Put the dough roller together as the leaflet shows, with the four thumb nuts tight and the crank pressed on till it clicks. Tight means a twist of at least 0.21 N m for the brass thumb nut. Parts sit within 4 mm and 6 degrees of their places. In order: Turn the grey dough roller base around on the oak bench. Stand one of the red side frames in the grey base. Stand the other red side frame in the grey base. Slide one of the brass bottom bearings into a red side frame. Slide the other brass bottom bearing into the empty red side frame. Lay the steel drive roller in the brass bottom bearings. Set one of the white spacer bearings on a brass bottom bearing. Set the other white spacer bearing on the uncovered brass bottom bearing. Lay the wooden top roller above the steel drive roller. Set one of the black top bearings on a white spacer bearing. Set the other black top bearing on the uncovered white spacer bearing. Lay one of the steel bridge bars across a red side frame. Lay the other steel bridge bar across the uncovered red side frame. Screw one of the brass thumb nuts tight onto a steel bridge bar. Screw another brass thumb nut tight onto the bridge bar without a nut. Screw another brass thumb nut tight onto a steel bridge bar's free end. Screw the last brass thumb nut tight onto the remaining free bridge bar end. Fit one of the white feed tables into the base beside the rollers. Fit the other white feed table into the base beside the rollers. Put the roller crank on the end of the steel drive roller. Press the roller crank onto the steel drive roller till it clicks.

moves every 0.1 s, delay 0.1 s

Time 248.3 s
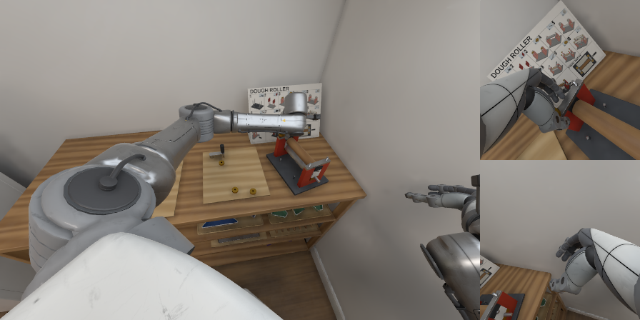C547 R613597307488570570599501516050t513518634i525584635m506584636r489584632e616621206 L551631412499600500488500401041t514478634i526422635m507421635r489456571e462580358 E536547

L462499505
Le490497501
hold
hold
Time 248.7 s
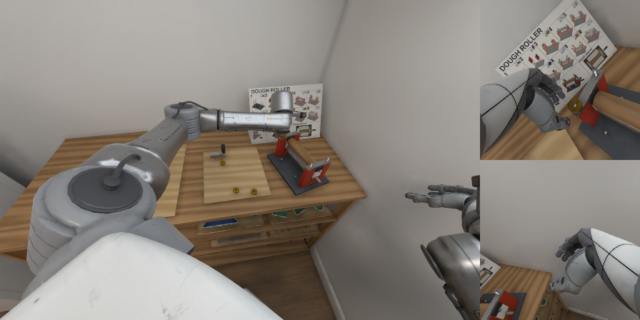C547 R614596306488570570599501516050t513518634i525584635m506584636r489584632e618621206 L541631414500600500488500401041t514478634i526421635m507421635r489456571e453580358 E536547

hold
hold
L496497485500499500500
L499497473
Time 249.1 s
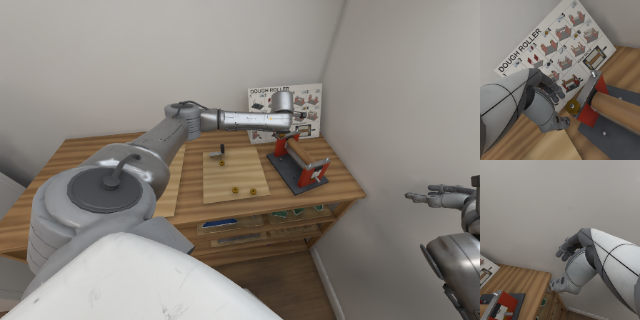C547 R613597306488570570599501516050t513518634i525584635m506584636r489584632e617621206 L541631414500600500488500401041t514478634i526421635m507421635r489456571e452579358 E536547

L521498474
L541498487
L540499506
L519499520i500504499e525495500
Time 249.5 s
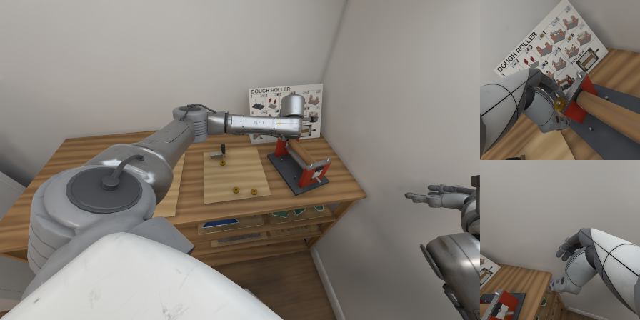C547 R614596307488571570599501516050t513518634i525584635m506584636r489584632e618621206 L551631407500600500489500401044t514478634i526419636m506417636r489456571e459581357 E536547

L482498521i500501500e490494503
L457497511e464495504
L459499491
L482499477
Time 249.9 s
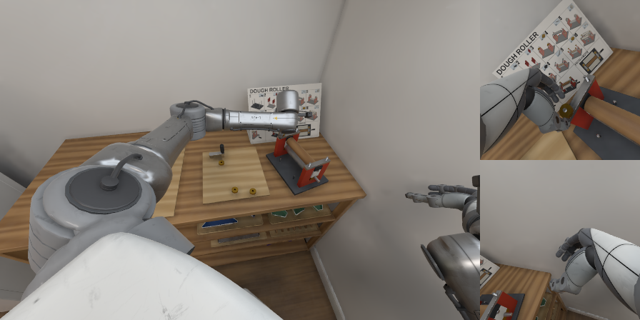C547 R613596306488570570599501516050t513518634i525584635m506584636r489584632e617621206 L542630413499600500489500401042t514479634i526421635m507421635r489456571e456579358 E536547

L519500476
L543500487
L541500505
L519499520
